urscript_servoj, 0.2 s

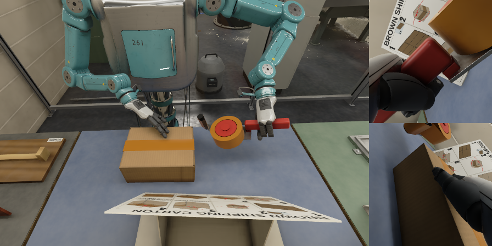R joints 10 27 -53 125 3 -56 12, 340 -18 66, 28 8 -96, 61 75 24, 30, tips 55 104 75, 27 144 97, 4 154 101. L joints -2 79 -25 121 1 -39 53, 448 408 130, 36 30 -88, -91 31 -27, 0, tips 38 -73 96, 20 -35 76, 5 -34 74. Torso joints 380. Base. Camera 839 125 616, -70 0 -71, 2 100 -2
servoj([0.1711, 0.4763, -0.9276, 2.1865, 0.0460, -0.9853, 0.2010]) # right
rq_move(175) # right
set_thumb([0.055, 0.104, 0.075]) # right
set_index([0.027, 0.144, 0.097]) # right
set_middle([0.004, 0.154, 0.101]) # right
servoj([-0.0289, 1.3721, -0.4388, 2.1113, 0.0255, -0.6822, 0.9333]) # left
rq_move(255) # left
set_thumb([0.038, -0.073, 0.096]) # left
set_index([0.020, -0.035, 0.076]) # left
set_middle([0.005, -0.034, 0.074]) # left
set_torso([0.380])
set_base([0.000, 0.000, 0.0000])

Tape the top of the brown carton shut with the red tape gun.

servoj([0.1886, 0.4640, -0.9378, 2.1686, 0.0591, -1.0332, 0.1899]) # right
rq_move(214) # right
set_index([0.031, 0.135, 0.105]) # right
set_middle([0.004, 0.152, 0.104]) # right
servoj([-0.1025, 1.5280, -0.4453, 2.1061, 0.2112, -0.7718, 1.1918]) # left
set_thumb([0.036, -0.085, 0.084]) # left
set_index([0.020, -0.034, 0.071]) # left
set_middle([0.005, -0.037, 0.068]) # left
set_base([0.000, 0.000, -0.0004])
